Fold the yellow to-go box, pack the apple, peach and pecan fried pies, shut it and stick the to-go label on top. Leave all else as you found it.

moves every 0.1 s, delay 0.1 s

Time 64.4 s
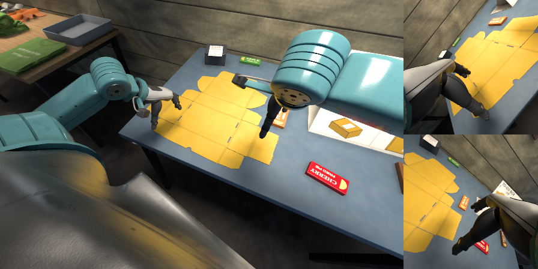C554 R544579318500600500561500579096t515488623i521606624m504606625e589535255 L468603342500600500439500421096t515512623i521394624m504394625e392579292 E538554

hold
B501504502
B502514506
B504527511
B507540515
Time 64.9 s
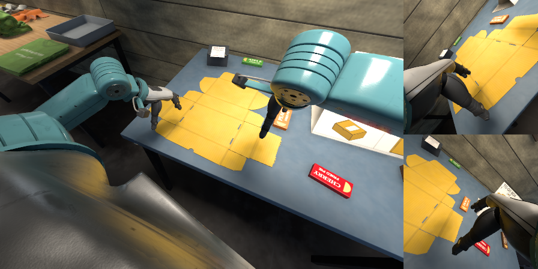C554 R544579318500600500561500579096t515488623i521606624m504606625e589535254 L468602342500600500439500421096t515512623i521394624m504394625e392579292 E538554

B508550519
B509556523
B509559524
B509559524
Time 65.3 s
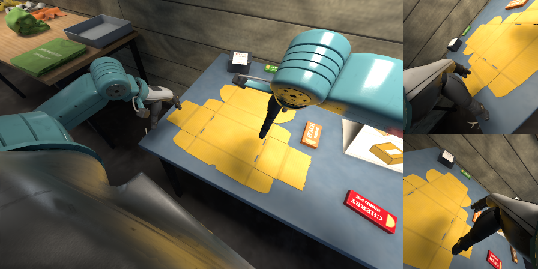C554 R544579318500600500561500579096t515488623i521606624m504606625e591535251 L468603342500600500439500421096t515512623i521394624m504394625e395579290 E538554

B509556523
B508549520
B506540516
B504528511
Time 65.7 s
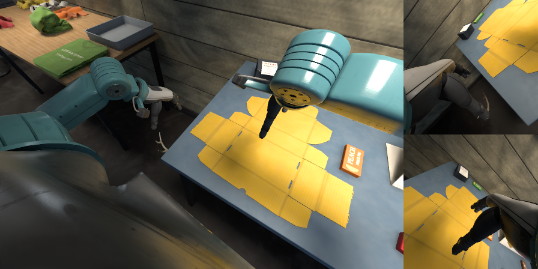C554 R544579318500600500561500579096t515488623i521606624m504606625e591535252 L468603342500600500439500421096t515512623i521394624m504394625e394579290 E538554

B502515506
hold
hold
hold
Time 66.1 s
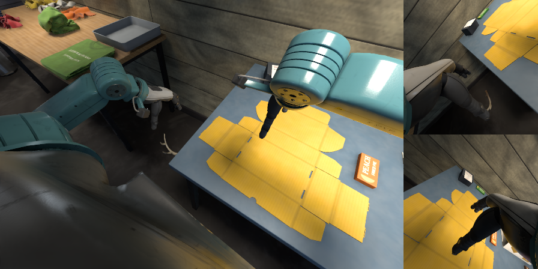C554 R544579318500600500561500579096t515488623i521606624m504606625e588535255 L468603342500600500439500421096t515512623i521394624m504394625e392579292 E538554

hold
hold
hold
hold
E491500
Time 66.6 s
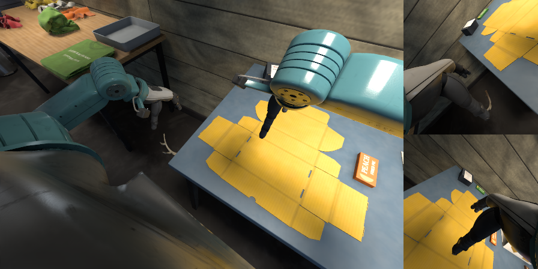C554 R544579318500600500561500579096t515488623i521606624m504606625e589535255 L468603342500600500439500421096t515512623i521394624m504394625e392579292 E538554

E467500
E435500
E406501
E394501
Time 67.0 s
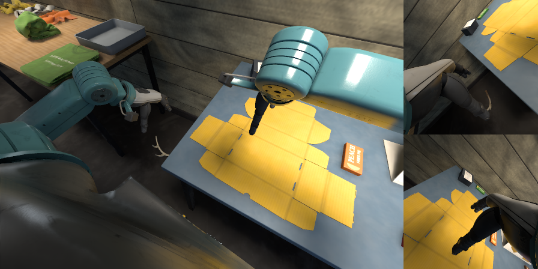C554 R534579322500600500551500586096t515488623i521606624m504606625e585535265 L455603338500600500449500414096t515512623i521394624m504394625e385579279 E531554

E402501
E430500
hold
hold
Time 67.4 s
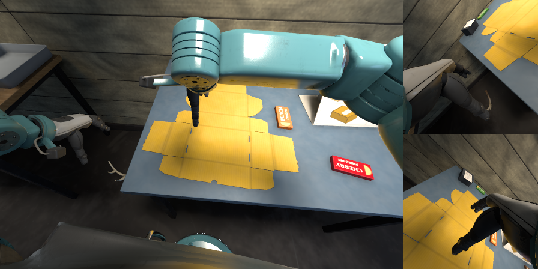C554 R493579329500600500512500599096t515488623i521606624m504606625e564535297 L415603311500600500488500401096t515512623i521394624m504394625e375579229 E507554

hold
hold
hold
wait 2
Le496494499
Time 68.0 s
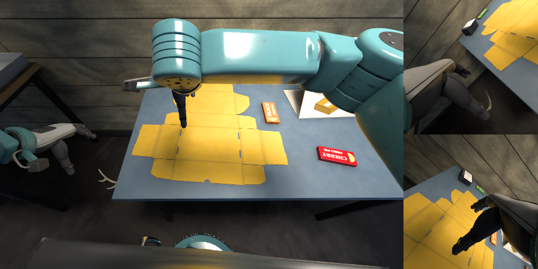C554 R488579328500600500506500600096t515488623i521606624m504606625e560535301 L411603306500600500493500400096t515512623i521394624m504394625e376579222 E504554

Le491485499
Le489480499
hold
hold
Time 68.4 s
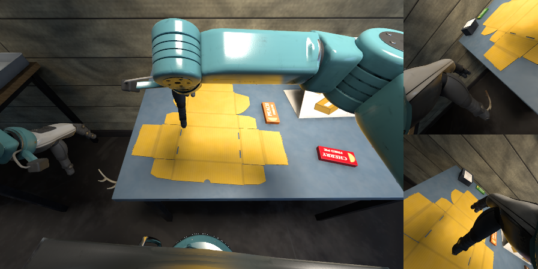C554 R488579328500600500506500600096t515488623i521606624m504606625e560535301 L411603306500600500493500400096t515512623i521394624m504394625e373573221 E504554

hold
hold
R499501499499500501500
R496503499498500503500
R494506498496500506500e503502500
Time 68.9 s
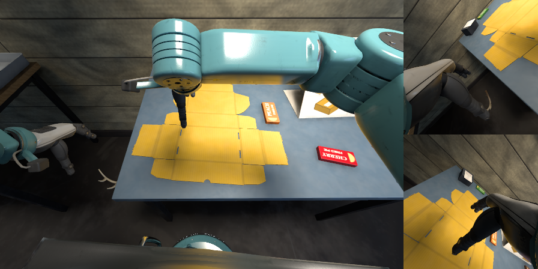C554 R488579328500600500506501600096t515488623i521606624m504606625e560536301 L411603306500600500493500400096t515512623i521394624m504394625e372573221 E504554

R491508496495500509500e505502500
R488509495493501511500e506505500
R485510493491501514500e506507500
R483510492489502517500e507508500
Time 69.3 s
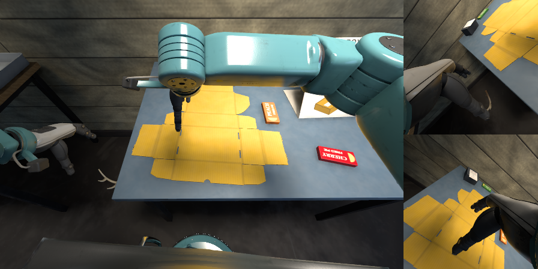C554 R483582326488599492506509599096t515488623i521606624m504606625e561537301 L411603306500600500493500400096t515512623i521394624m504394625e372573221 E504554

R481509490487503519500e510509499 Le498496500
R480507490485504522500e511510499
R478505489483506524500e512512498
R477501490481508526500e512513498
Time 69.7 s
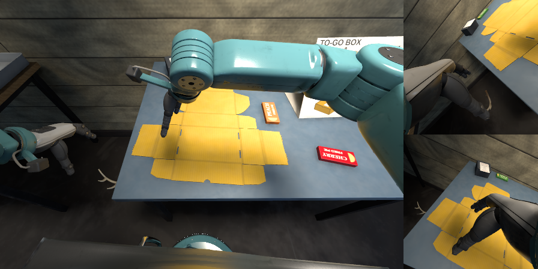C554 R474586321461589475505529596096t515488623i521606624m504606625e565541300 L411603306500600500493500400096t515512623i521394624m504394625e372572221 E504554

R476495491479509528500e513513497
R478491494477511530500e515514497
R481485498475514532500e516515496
R485480504474516533500e516516495
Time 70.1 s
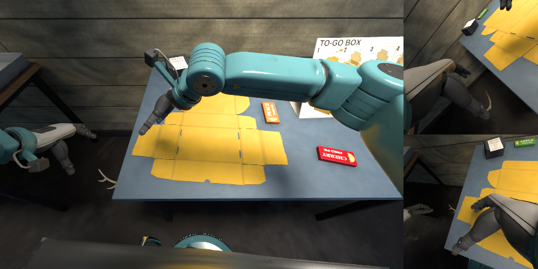C554 R463583317427555460499558582096t515488623i521606624m504606625e570546300 L411603306500600500493500400096t515512623i521394624m504394625e372572221 E504554

R489474511472517535500e516517494
R495470517470518536500e515518493
R499464520468519538500e513520492
R501457519465518542500e508524492
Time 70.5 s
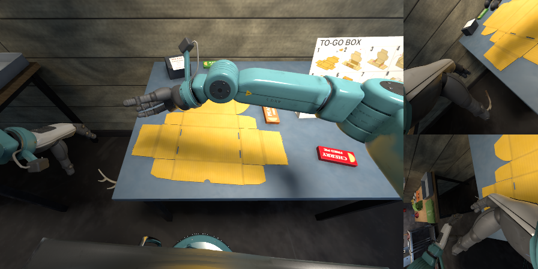C554 R457570321404496471480582554096t515488623i521606624m504606625e576553297 L411603306500600500493500400096t515512623i521394624m504394625e372572221 E504554

R503450516461516547500e502530491
R509444516457514551500e495535490
R519446519454512554500e490538487
R531457524452511556500
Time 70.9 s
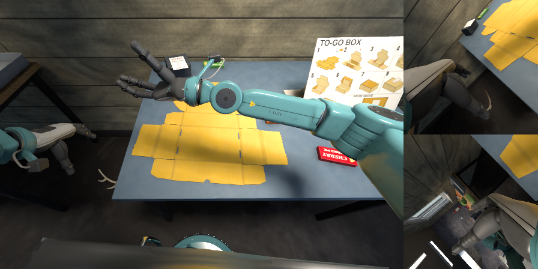C554 R460547331428433515434574516096t515488623i521606624m504606625e577564294 L411603306500600500493500400096t515512623i521394624m504394625e372572221 E504554

R543474530451511556500e485541482
R552495534450512554500e485538480
R557516534451513553500e485536478
R557535528453514552500e484535475
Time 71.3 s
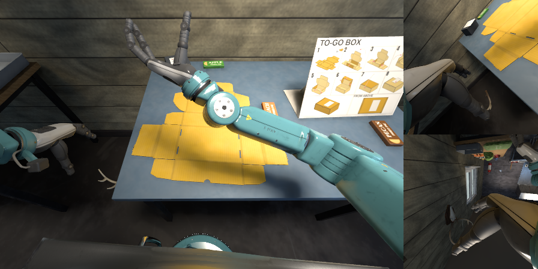C554 R480535346495435576400507499096t515488623i521606624m504606625e572580286 L411603306500600500493500400096t515512623i521394624m504394625e372572221 E504554

R555551520454515549500e485533474
R552563511455517546500e486529474
R549571503456519543500e487525475
R547575498457521540500e490520477
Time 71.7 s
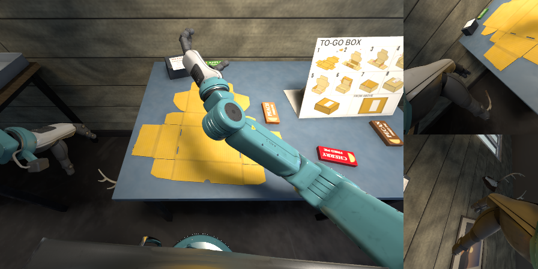C554 R505559356536512592421451537096t515488623i521606624m504606625e567594276 L411603306500600500493500400096t515512623i521394624m504394625e372572221 E504554

R547575495458522535500e495514483
R545567493462521529500e500508489
R540555491466519524500e503503494
R534543490471517520500e504500498
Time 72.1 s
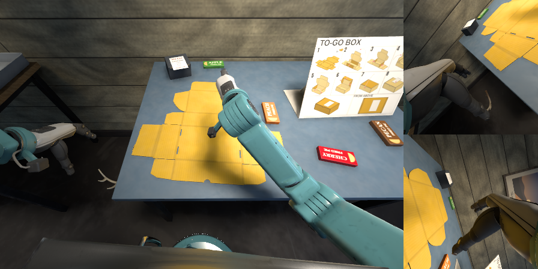C554 R525593353535578552466459585096t515488623i521606624m504606625e566600268 L411603306500600500493500400096t515512623i521394624m504394625e372572221 E504554

R528535489475514518500e505500500
R523528488478512516500e505500500
R519521487481511514500e505499500
R515516487483509512500e504499500
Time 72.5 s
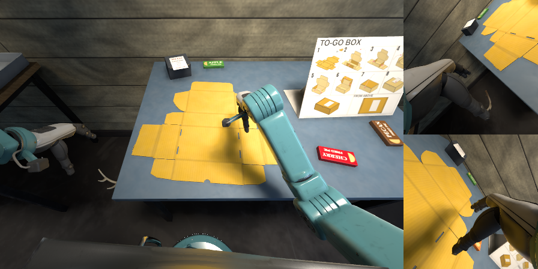C554 R537610347518598511494490599096t515488623i521606624m504606625e568601267 L411603306500600500493500400096t515512623i521394624m504394625e372572221 E504554

R511513488486507510500e504499500
R508509491489505508500
R506506493493504505500
R504503495496502503500
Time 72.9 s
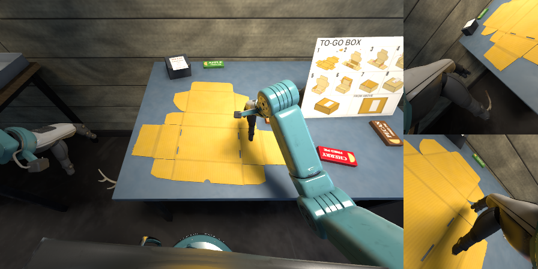C554 R541616341502599488505511599096t515488623i521606624m504606625e570600267 L411603306500600500493500400096t515512623i521394624m504394625e372572221 E504554

R501501498498501501500
R501500500
hold
R500500500500500500500
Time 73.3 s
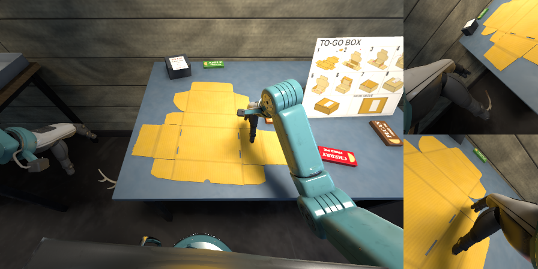C554 R542616340499599485507516599096t515488623i521606624m504606625e569601267 L411603306500600500493500400096t515512623i521394624m504394625e372572221 E504554

R500500500
R506500500e509499500 L504499512499500500500
R516500499e521497498 L511498531498500500500
R522501499e524496497 L517498537498500500500
R521501499e519497496 L521498524498500500500e493473544
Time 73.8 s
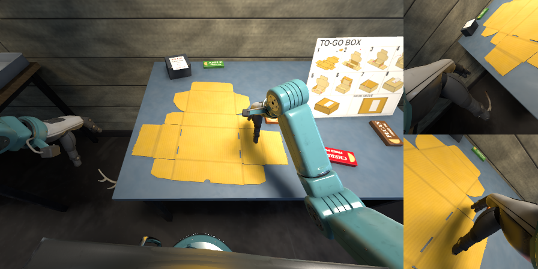C554 R547616339499599485507515599096t515488623i521606624m504606625e574600267 L414602314500600498493498400096t515512623i521394624m504394625e369567230 E504554

R518500498 L523498511498500500500e505505532
R518499498 L525498508e516530528
R519500499 L530498516498500499500e525541536
R520500499 L534497526497500500500e534539547
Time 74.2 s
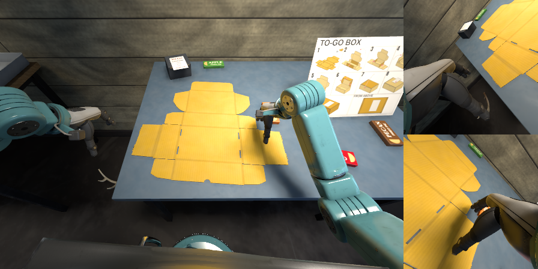C554 R555616339499599485507515599096t515488623i521606624m504606625e580599265 L424602320500600495494495400096t515512623i521394624m504394625e369565246 E504554

R516500499 L537496533497500500500
L538496535497500500500
L538499535497501500500
L537504535497501500500
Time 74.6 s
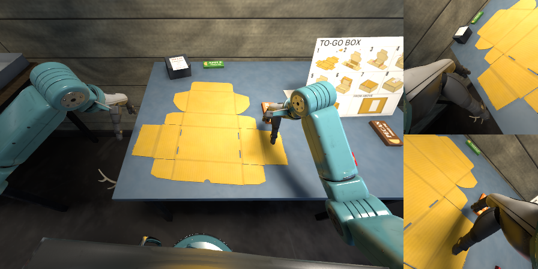C554 R560617339499599485507515599096t515488623i521606624m504606625e584599263 L439601333500599490494490401096t515512623i521394624m504394625e385579268 E504554

R500500500500500501500 L531515530498500500500
L523528523498500500500
L513534514498500500500
L505533506
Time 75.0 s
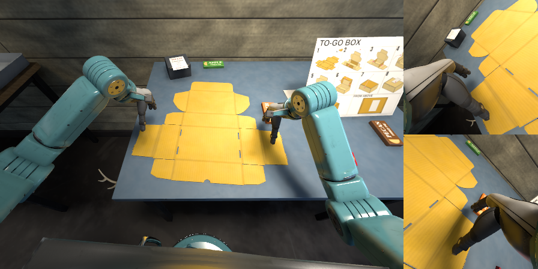C554 R560617339498599485506516599096t515488623i521606624m504606625e584599263 L451609345499599485493485401096t515512623i521394624m504394625e400583280 E504554

L501524501
L500511499
L499503500
hold
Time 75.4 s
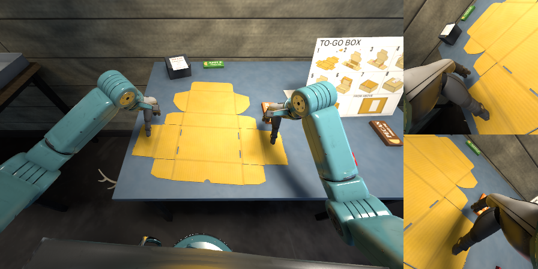C554 R560617339498599485506516599096t515488623i521606624m504606625e584599263 L452617346499599485493484401096t515512623i521394624m504394625e402586279 E504554

hold
R500507500 L500507500
R500518501 L500517500
R500524501 L500523500
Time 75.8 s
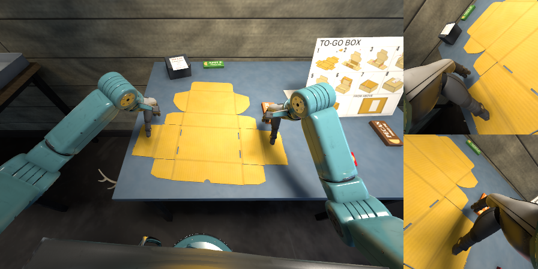C554 R560619339498599484506516599096t515488623i521606624m504606625e584599263 L452619346499599485493485401096t515512623i521394624m504394625e402586278 E504554

R500522501 L500522500
R500517500 L500517500500499500500
R499511500 L501512499
R497507497 L503507497500500500500
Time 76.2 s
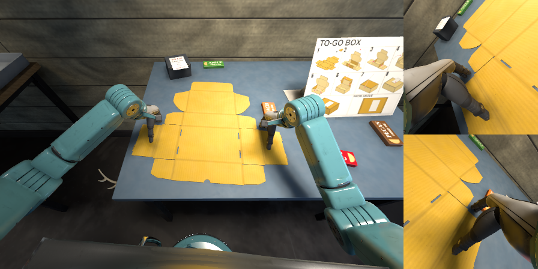C554 R560627339498599485506515599096t515488623i521606624m504606625e583601259 L452627346499599484494484401096t515512623i521394624m504394625e403589276 E504554

R494506493 L505505493
R494505493 L505505492
hold
Rm502496502 Lm502503501
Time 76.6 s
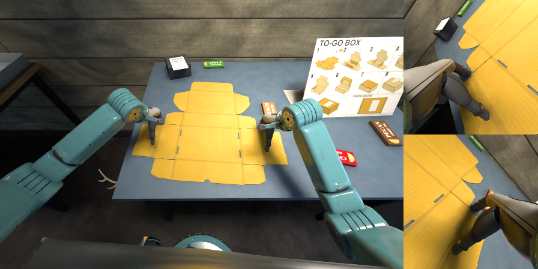C554 R558627338499599487507513599096t515488623i521606624m503610624e583602258 L453627344499599486494486401096t515512623i521394624m503390624e403590275 E504554

Lm502504502
Rm503495502 Lm502505502
Rm503494502 Lm503506502 B495498501
Rm503493502 B484495504
Lm503508502 B469492508
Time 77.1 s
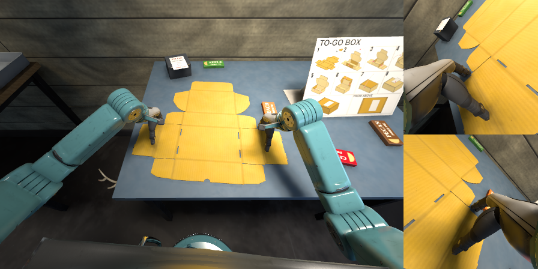C554 R558627338499599487507513599096t515488623i521606624m504610625e583602258 L453627344499599487494487401096t515512623i521394624m504389624e403590275 E504554

Rm502491502 B456489512
Rm501490502 Lm500510502 B448487514
Rm500490501 B446486514
Rm499490501 Lm499509502 B450487513
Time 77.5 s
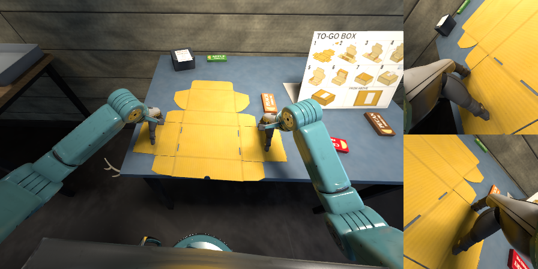C554 R558627338499599487507513599096t515488623i521606624m506608625e583603260 L454627344499599487494487401096t515512623i521394624m506392625e403590278 E504554

L500504498 B459489511
B472493507
B487497503
Rm499497501
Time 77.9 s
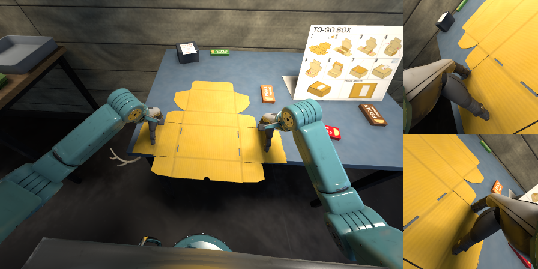C554 R558627338499599487506513599096t515488623i521606624m505603625e583603259 L454627345499599487494487401096t515512623i521394624m505396626e403590276 E504554

Lm499504501
Rm499500501 Lm499502501
Rm499503501 Lm499499500
Rm499504501 Lm499498500
R500505499m499505501 Lm499497500
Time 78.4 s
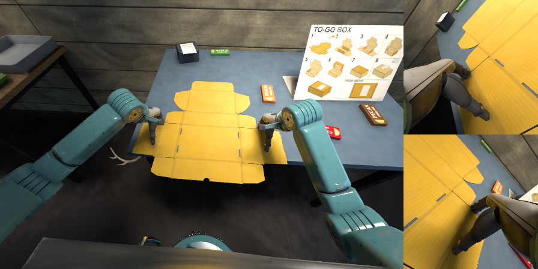C554 R558627338499599487506514599096t515488623i521606624m504600626e583603258 L454627344499599487494487401096t515512623i521394624m505399626e403590275 E504554

Rm499507500 Lm499496500
Rm500508500
Rm500508500 Lm499495500
Rm500509500
R499501498499500500500m500510499 L500501499499500500500m499494500
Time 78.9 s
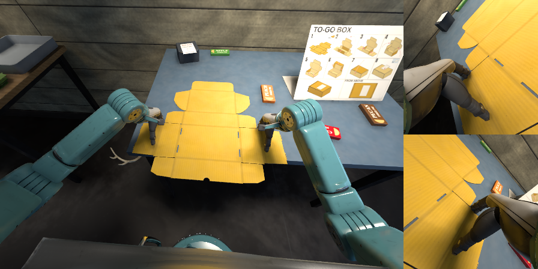C554 R558627338499599487506513599096t515488623i521606624m504602626e583603258 L454627344499599487493487401096t515512623i521394624m504397625e403590275 E504554

R498502491498500500500m500510499 L498502492498500500500
R497503486497500500500 L497503486m499494500
R497503485m500501499 L496504483497499501500
R498503488498499500500m500497500 L496504485m499502501
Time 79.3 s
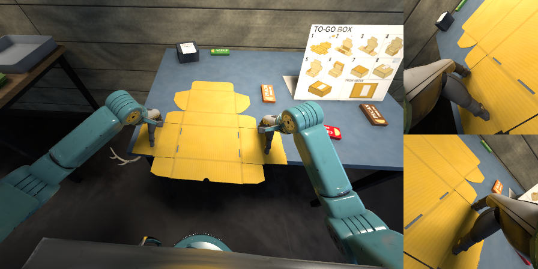C554 R557627334499599486507514599096t515488623i521606624m504614625e583603255 L454627341500599486493486401096t515512623i521394624m504389625e401591273 E504554

R499503493m500494501 Lm500505501
R500500498t500504501i500495501m500493501 L499502497m500507502
R501494504t500510501i500490501m500493501 L498500500m500508502
R501488507499499500500t500505501i500494501m500490501 L498497501497499498500m500508502
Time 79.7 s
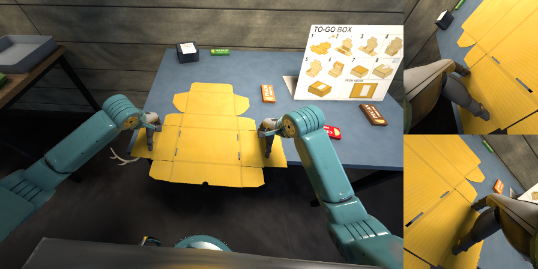C554 R557627331499599486506514599096t515488623i521605624m504612624e584604253 L453627338499599486494486401096t515512623i521394624m504388624e400591271 E504554

R501481509500495500500t500514503i500492502m500488501 L496494503496497492500m500507501
R497480505502491499500t500527502i499484502m500484501 L495491505494495486500
R491484497503487498500t500503500i500496500m500498500 L495490506494495483500m500500499
R484490488504484498500t500494498m500497500 L495489507494494483500m500498499
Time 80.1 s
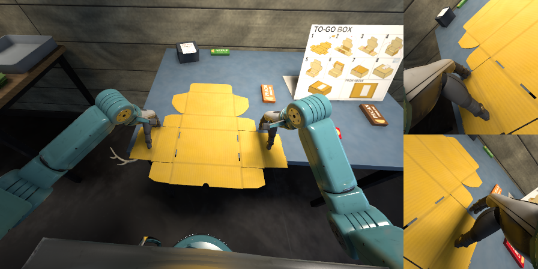C554 R557620334501599486499514599075t515505627i521592627m504597626e584602258 L452624338510598481496481402096t515512623i521394624m504396626e399590271 E504554

R482496484504482499500t500494499i500503499m500496499 L495488508494494483500m500497499
R482500483505482499500t500493499i500503499m500499500 L495489509494494482500m500498500
R482501483505482499500t500504500i500497500m500499500 L494490510494494482500
R482500483504482498500t500497499i500502499m500502500 L494491511494495483500
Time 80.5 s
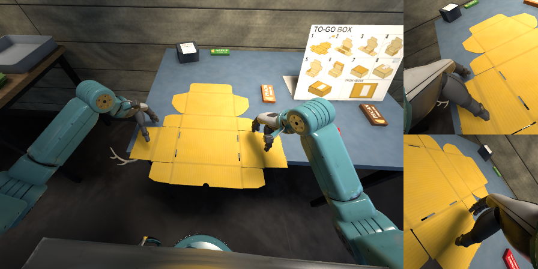C554 R550618328506600494474507596075t515503625i521592626m504593625e587602254 L451619342537590475498473404096t515512623i521394624m504394625e397589270 E504554

R482500483504482498500t500498499i500502500 L495492513494495483500
R481501484504482499500 L495494514494494483500
R481501484504483499500 L495496513494494483500
R481500485504483499500 L496499512494494483500
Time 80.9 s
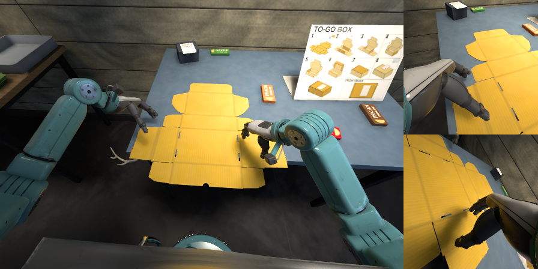C554 R542618321509600503450502587079t515500624i521594625m504595625e590603250 L449615347560575471498465406096t515512623i521394624m504393625e398590271 E504554

R481500486505482499500 L497503512494494483500
R481500486505482499500 L498506510494494483500
R480500486504483498500 L499509507494494483500
R480499486504483498500 L500512504494494483500
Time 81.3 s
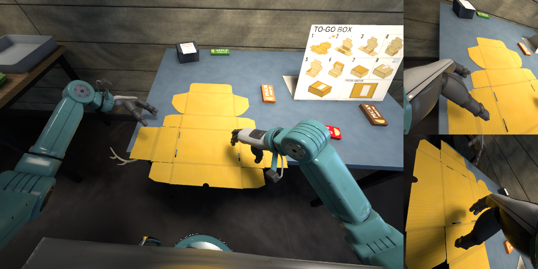C554 R534618315509599512429498571080t515500624i521594626m504595625e591603248 L449615352579554471496457410096t515512623i521394624m504393625e401591272 E504554

R480499486504482499500 L501512503494494482500
R479499486505482499500 L501511502495495484500
R479499487505482498500 L500510501496496488500
R479500488504482498500 L501508500497497493500
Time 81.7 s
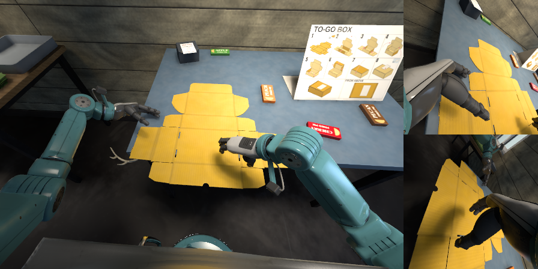C554 R525617310507597521413496550080t515500624i521594626m504595625e592602248 L449619353592529475492451413096t515512623i521394624m504393625e406594272 E504554

R478501488504482499500
R479503488504483499500 L500501500500499499500
R480507490504483499500
R483511492504484499500
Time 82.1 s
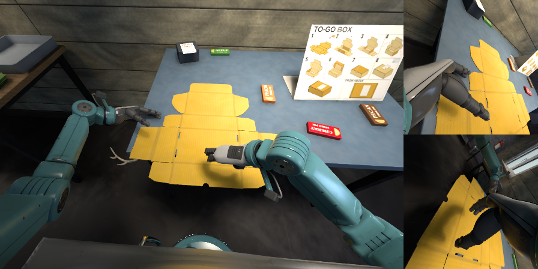C554 R516618305503596529403496525080t515500624i521594626m504595625e591602250 L449620353595523477491450414096t515512623i521394624m504393625e407595271 E504554

R487514494503487499500
R490515496502491499500
R492514496501496500500
R495511496
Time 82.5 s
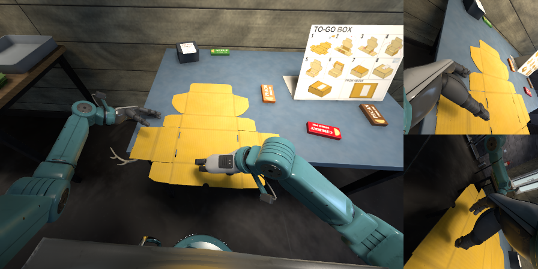C554 R510623302499594534400497506080t515500624i521594626m504595625e590602251 L449621353595522477491450414096t515512623i521394624m504393625e407596271 E504554

R498506498
hold
hold
R499508503
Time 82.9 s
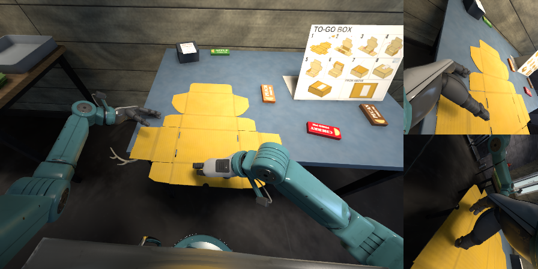C554 R508626301499594534400497505080t515500624i521594626m504595625e590603250 L449621353595522477491450414096t515512623i521394624m504393625e407596271 E504554

R499517507
R499518505
R500513502 L502500501
R500507501 L508501503500501500500
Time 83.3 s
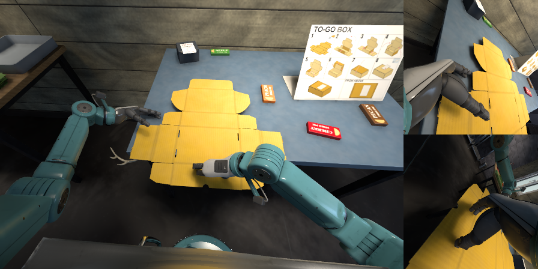C554 R508631303499594534400497505081t516499624i521594626m504595625e589604249 L449621353595522477491450414096t515512623i521394624m504393625e407596271 E504554

L516502506
L528502504
R501501500 L537501500
L540500497
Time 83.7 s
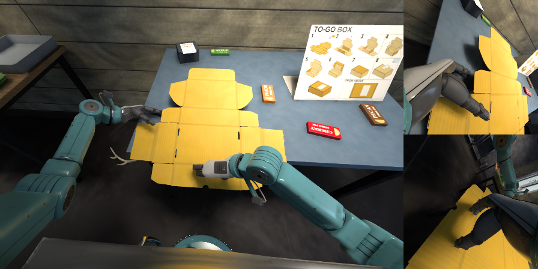C554 R508633303499594534400497505081t515499624i521594626m504595625e589604248 L456621355594522476490450414096t515512623i521394624m504394625e411596273 E504554

Rt500501501 L537500497
L524500499
R500498500 L510500499
R499487501
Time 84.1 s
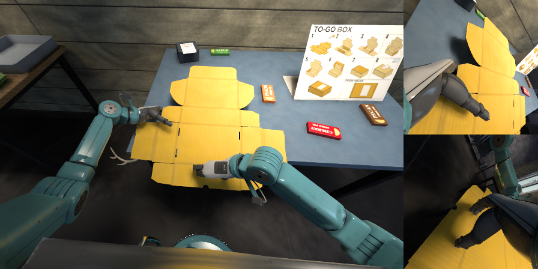C554 R508633303499594534400497505080t515499625i521594626m504595625e589604248 L471621354594523476490450414096t515512623i521394624m504394625e416599272 E504554

R500475505e496498510
R501472519t500500499 L500500500
R502478535
R503485547
